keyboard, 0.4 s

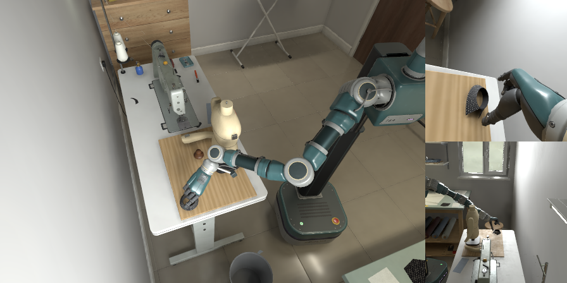R -86 1025 533, -49 87 0, -30 -17 -94, 69, tips 15 -10 124, 15 105 124, 6 43 74, -10 40 68, -21 39 60. Base. Camera 1102, 1 78 63, 100 -1 0

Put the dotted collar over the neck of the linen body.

> a10 f37 w1 x16 thumb 0 3 0 index 0 -9 0
